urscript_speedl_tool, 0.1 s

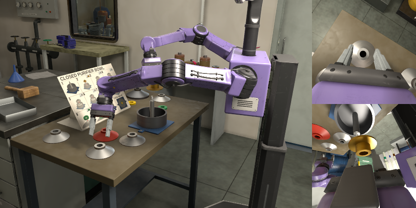R 1 384 1410, 19 83 -52, 94 -1 33, 44. L -230 528 1090, -10 83 -55, -99 0 17, 62. Base. Camera 1471, 1 34 94, 100 -2 0

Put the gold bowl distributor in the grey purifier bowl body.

speedl(in_tool([0.034, -0.007, 0.057, -0.01, -0.04, -0.10]), a=5) # right
rq_move(187) # right
speedl(in_tool([0.000, 0.000, 0.000, 0.00, 0.00, 0.00]), a=5) # left
rq_move(87) # left
set_base([0.000, 0.000, 0.00])
